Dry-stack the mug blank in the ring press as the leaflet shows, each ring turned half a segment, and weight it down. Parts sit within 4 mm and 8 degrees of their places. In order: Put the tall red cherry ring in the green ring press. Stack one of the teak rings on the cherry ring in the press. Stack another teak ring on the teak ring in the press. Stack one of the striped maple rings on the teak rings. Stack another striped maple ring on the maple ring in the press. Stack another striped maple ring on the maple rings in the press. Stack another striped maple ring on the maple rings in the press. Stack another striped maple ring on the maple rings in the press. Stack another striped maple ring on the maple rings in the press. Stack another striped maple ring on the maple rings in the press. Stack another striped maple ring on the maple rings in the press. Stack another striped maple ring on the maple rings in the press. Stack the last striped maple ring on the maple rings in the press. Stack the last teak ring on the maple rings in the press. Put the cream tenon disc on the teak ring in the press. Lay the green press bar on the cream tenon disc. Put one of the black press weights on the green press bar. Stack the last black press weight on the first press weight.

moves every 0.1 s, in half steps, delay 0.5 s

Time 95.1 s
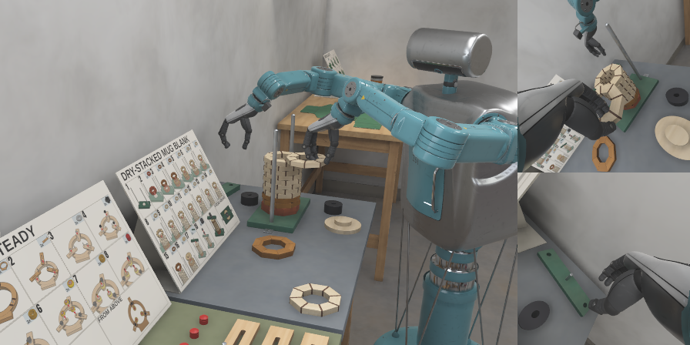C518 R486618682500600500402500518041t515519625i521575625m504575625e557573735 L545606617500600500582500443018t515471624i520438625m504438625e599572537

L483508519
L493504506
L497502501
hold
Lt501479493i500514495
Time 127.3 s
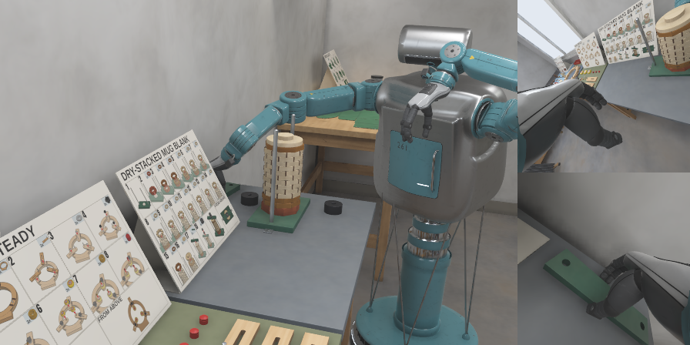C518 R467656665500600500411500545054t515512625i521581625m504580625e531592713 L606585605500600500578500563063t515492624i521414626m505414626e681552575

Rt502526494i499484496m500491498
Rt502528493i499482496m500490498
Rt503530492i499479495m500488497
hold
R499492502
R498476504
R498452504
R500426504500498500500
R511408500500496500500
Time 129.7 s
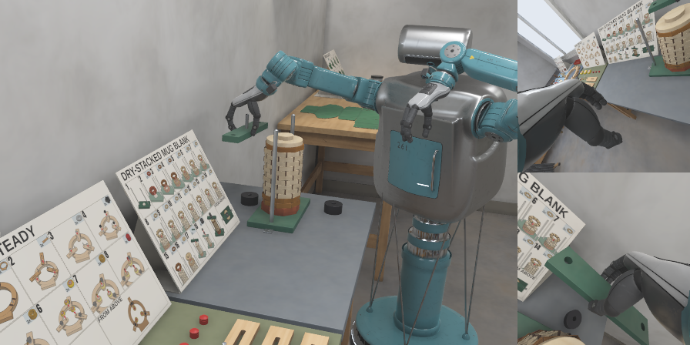C518 R492598653500600500406500534044t515517624i521575625m504576625e534561714 L606585605500600500578500563063t515492624i521414626m505414626e681552575

R540500478
R518508488
R506508496
hold
hold
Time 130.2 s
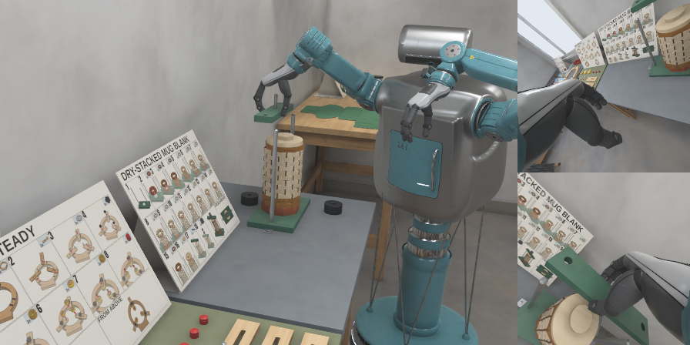C518 R514580641500600500404500529044t515517624i521575625m504576625e547543705 L606585605500600500578500563063t515492624i521414626m505414626e681552575

hold
R499500502500498500500
R501504503
R502508501500498500500
R500514500
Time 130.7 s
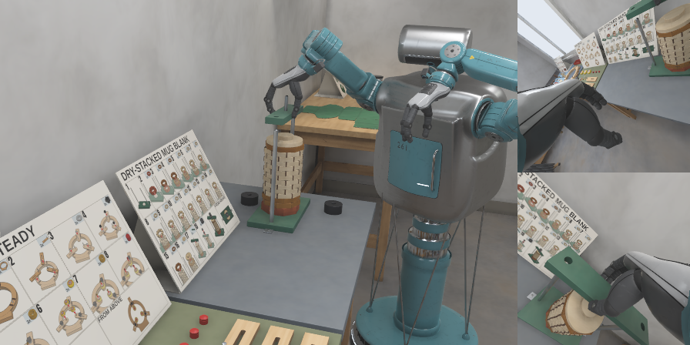C518 R520581638500600500404500529044t515517624i521575625m504576625e549542703 L606585605500600500578500563063t515492624i521414626m505414626e681552575

R500516500
R500516500
R500522500
R500530500
R499534502
R500532500
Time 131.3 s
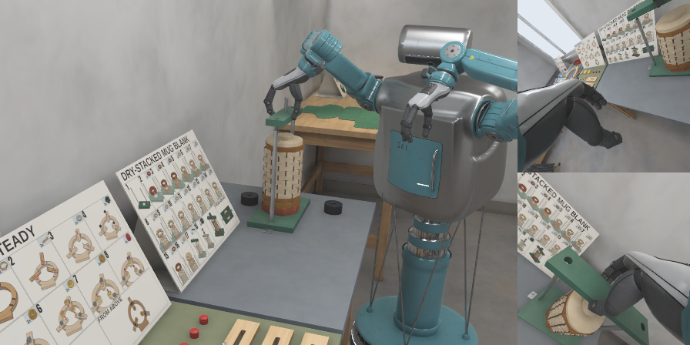C518 R520582638500600500404500527044t515517624i521575625m504576625e548543704 L606585605500600500578500563063t515492624i521414626m505414626e681552575

R500522500
R500512500
hold
hold
hold
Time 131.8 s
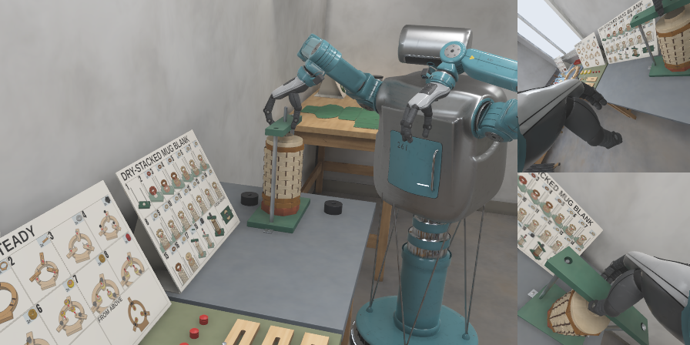C518 R520589638500600500404500527044t515517624i521575625m504576625e546545704 L606585605500600500578500563063t515492624i521414626m505414626e681552575

R500504500t500515498i500490499m500494499
R500506500t501500500i500499500m500499500
Rt500499500i500501500m500501500
R500502500t500499500i500502500m500502500
Rt500499500i500502500m500502500
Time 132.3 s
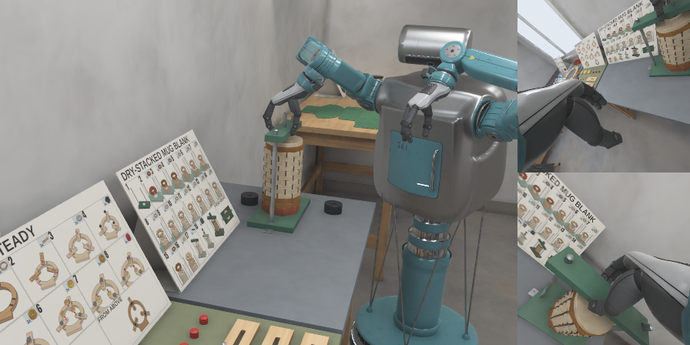C518 R520593638500600500404500527044t515517624i521575625m504576625e545547704 L606585605500600500578500563063t515492624i521414626m505414626e681552575

Rt500498500i500503500m500503500
Rt500492500i500508500m500508500
Rt500491500i500509500m500509500
Rt500494500
hold
hold
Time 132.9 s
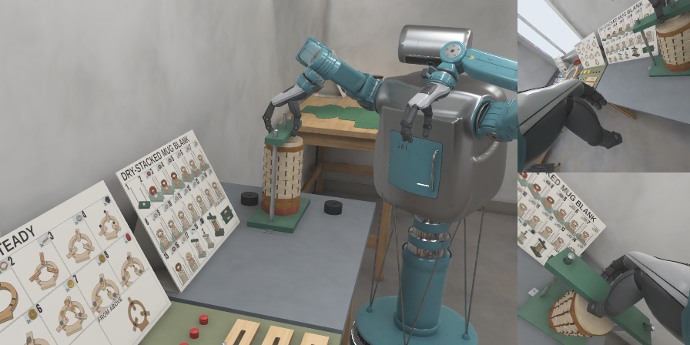C518 R520594638500600500404500527050t515513624i521578626m504578626e545547704 L606585605500600500578500563063t515492624i521414626m505414626e681552575

R502478501
R504452502t500501500
R509428508500498500500
R521418518500496500500
R544438539500494500500e521444542
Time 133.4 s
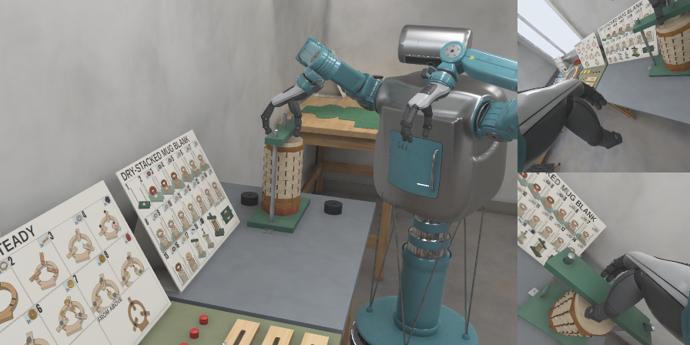C518 R520594638500600500404500527067t515505625i521587626m504588626e545547704 L606585605500600500578500563063t515492624i521414626m505414626e681552575

R568472554500494500500e524436561
R578510556500494500500e514454558
R582538543501492498500e502480540
R580562522501492498500e498498510
R576574501501492498500e501506483
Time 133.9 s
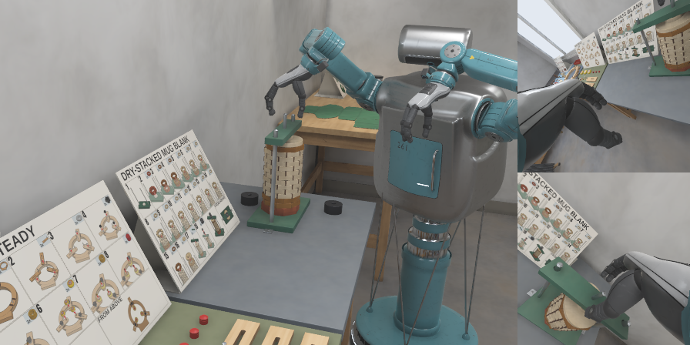C518 R523579641500600500403500525067t515506624i521587626m504588626e548541706 L606585605500600500578500563063t515492624i521414626m505414626e681552575

R570580485501490498500
R564584478501490498500
R557590479501492498500
R551594483501492498500
R541596496501490498500
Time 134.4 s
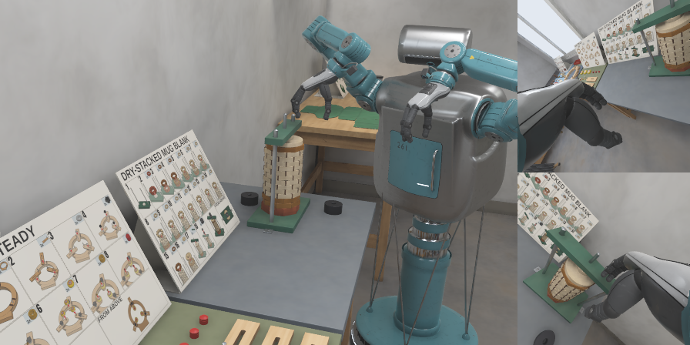C518 R544586651499600499402499519067t515506624i521587626m504588626e551532717 L606585605500600500578500563063t515492624i521414626m505414626e681552575

R530600507500490500500
R518602519500492500500
R509602524498494499500
R504600521498494499500e478554480
R502594516500494500500e469576480
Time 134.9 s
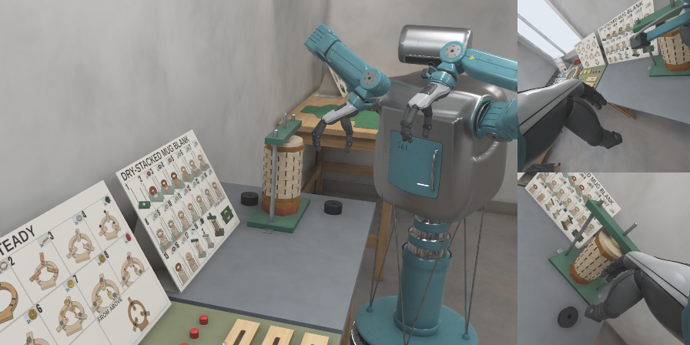C518 R559610646500600500401500510067t515506624i521587626m504588626e552538705 L606585605500600500578500563063t515492624i521414626m505414626e681552575

R502578510e474570484
R500558504500498500500
R499534502
R500516500e495520498
R500506500e493518501
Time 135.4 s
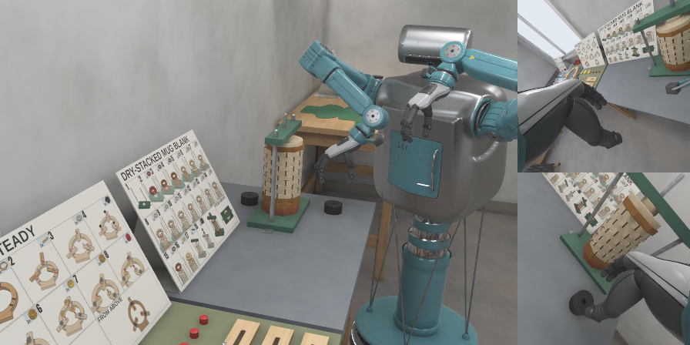C518 R563634651500600500400500504067t515506624i521587626m504588626e548550697 L606585605500600500578500563063t515492624i521414626m505414626e681552575

hold
hold
hold
R502520501t500502500i500498500m500497500
R502540501t500505500i500496500m500495500e495538491
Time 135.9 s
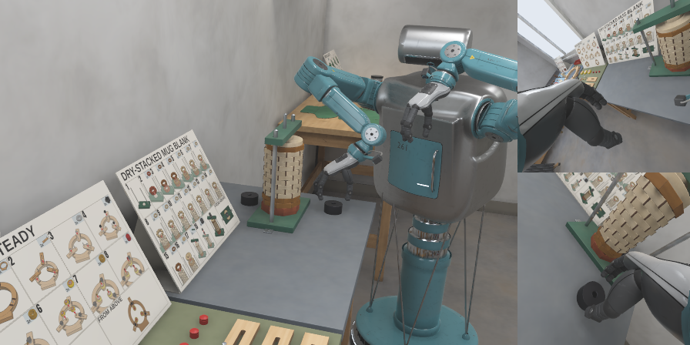C518 R563648652500600500400500502067t515506624i521587626m504588626e544562694 L606585605500600500578500563063t515492624i521414626m505414626e681552575

R500540500m500495500e491542496
R500526500t500504500i500496500m500495500e491534500
R500512500t500504500i500496500m500495500e496518500
R500504500t500504500i500495500m500495500
Rt500504500i500495500m500494500
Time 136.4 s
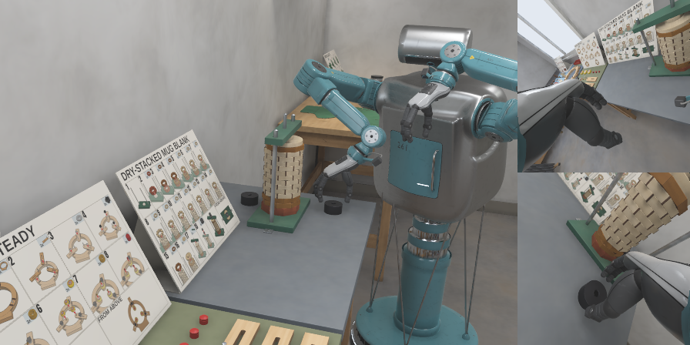C518 R563651652500600500400500502064t515507624i521586626m504586626e544564694 L606585605500600500578500563063t515492624i521414626m505414626e681552575

Rt500499500i500495500m501500500
Ri500495500
Rt500506499i500496499m500497499
Rt501518498i500489498m500492498
Rt502528494i500483496m500489497
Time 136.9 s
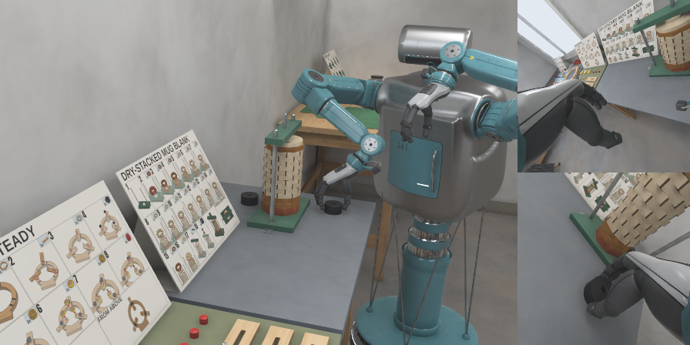C518 R563655652500600500400500502052t515512625i521579626m504579626e542571693 L606585605500600500578500563063t515492624i521414626m505414626e681552575

Rt502529494i500481496m500489497
Rt503530493i499480495m500488497
Ri499480496
hold
hold
hold
R501498498
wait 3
R500484500
R500464500
R498438499
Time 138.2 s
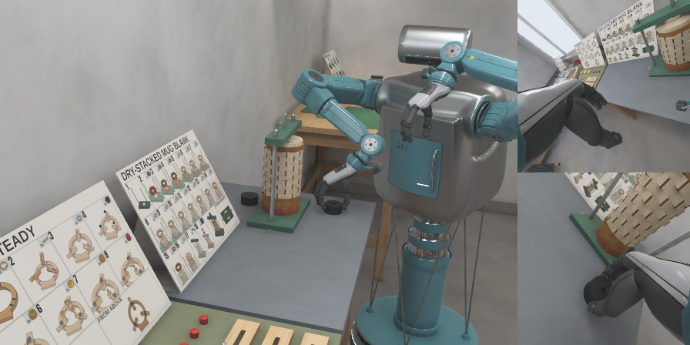C518 R563655652500600500400500502047t515515624i521576625m503577625e542571693 L606585605500600500578500563063t515492624i521414626m505414626e681552575

R496414500
R492398499
R490390498
R485388495t501529493i499480495
R478390495
R472392494e504446545
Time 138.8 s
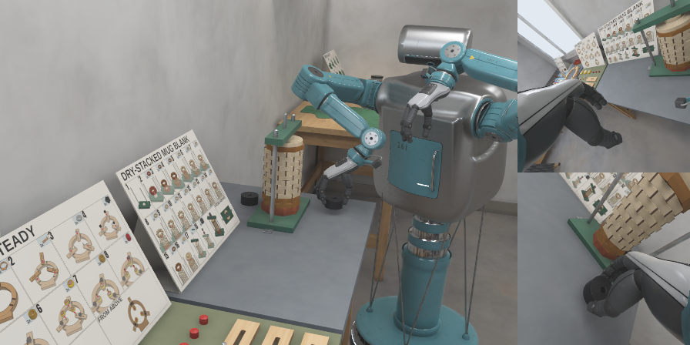C518 R563649652500600500400500502047t515514624i521576626m503577625e542567695 L606585605500600500578500563063t515492624i521414626m505414626e681552575

R464394493e517434545
R457396490e518440543
R453398488e513458536
R448402488e509472530
R442406488e507480523
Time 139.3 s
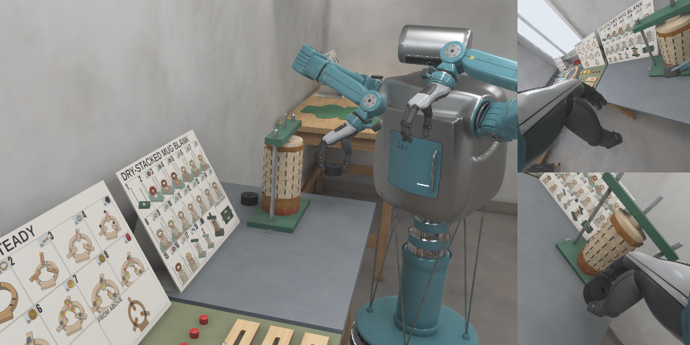C518 R560624651500600500400500502047t515514624i521576625m503577625e542552705 L606585605500600500578500563063t515492624i521414626m505414626e681552575

R437408485e508482517
R435412484e510484507
R428426484e509490500
R424444484
R430470485
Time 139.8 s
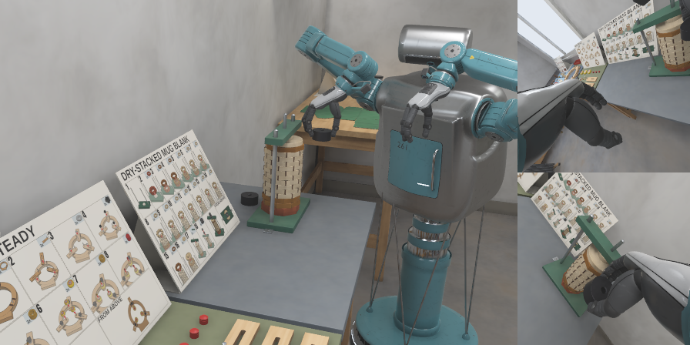C518 R548594648500600500400500502047t515514624i521576625m503577625e545539715 L606585605500600500578500563063t515492624i521414626m505414626e681552575

R446494489
R468506493
R488508497
R498504499
hold
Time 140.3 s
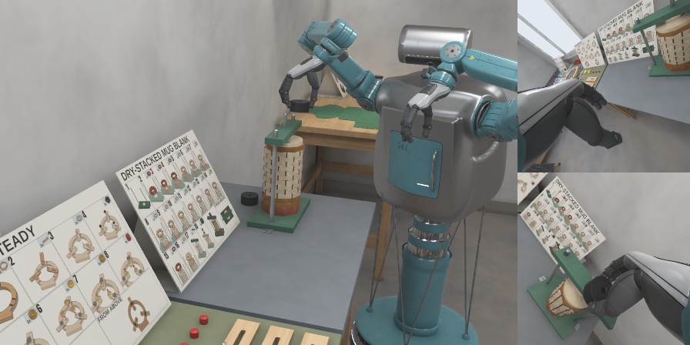C518 R529574644500600500400500502047t515514624i521576625m503577625e547536716 L606585605500600500578500563063t515492624i521414626m505414626e681552575

hold
R500496500
hold
R502500501
R502506501
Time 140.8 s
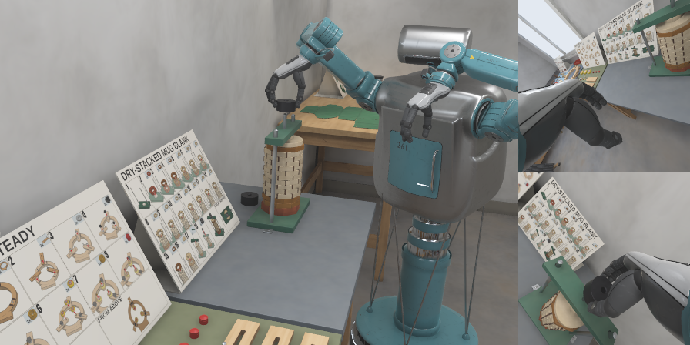C518 R522575643500600500400500502047t515514624i521576625m503577625e546538715 L606585605500600500578500563063t515492624i521414626m505414626e681552575

R499512502t501530493m502489497
R500514500
R502518501
R502524501
R500530500
R500532500
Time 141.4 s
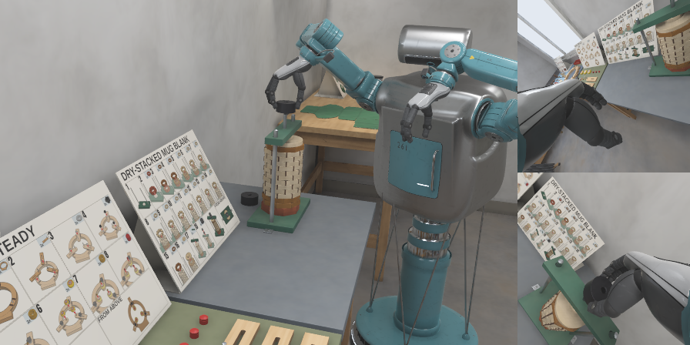C518 R522576643500600500400500502047t515514624i521576625m503577625e546539715 L606585605500600500578500563063t515492624i521414626m505414626e681552575

R500528500
R502518501
R502506501
Rt503530493
R500498500
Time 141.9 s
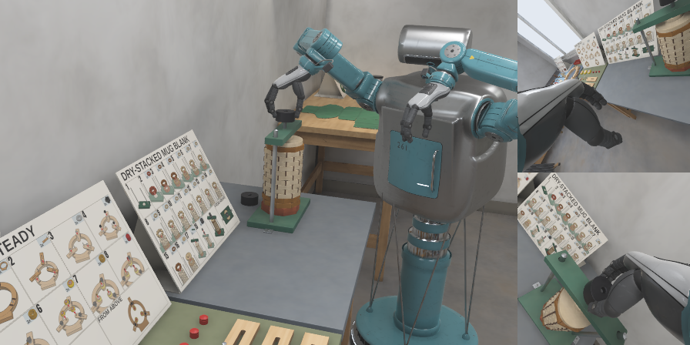C518 R521583643500600500400500502047t514514624i521576625m505577625e544541715 L606585605500600500578500563063t515492624i521414626m505414626e681552575

hold
hold
R500502500t502523496i499485497m500492498
R502504501t501508499i499495499m500497499
Rt500499500i500501500m500501500
R500500500t500499500i500501500
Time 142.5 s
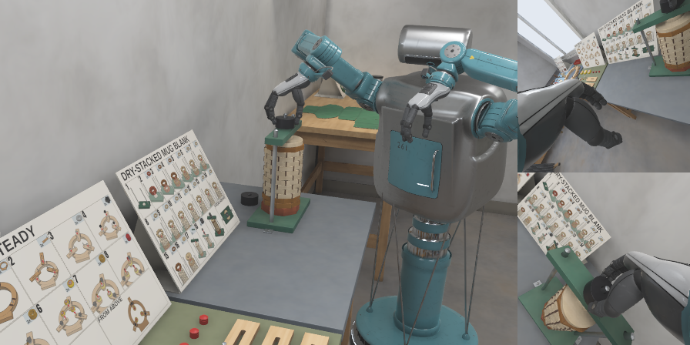C518 R522587643500600500400500502047t514514624i521576625m505577625e542543716 L606585605500600500578500563063t515492624i521414626m505414626e681552575

Rt500499500i500502500m500502500
Rt500498500i500502500m500502500
Rt500495500i500506500m500506500
Rt500492500i500509500m500509500
Rt501495500m500507500
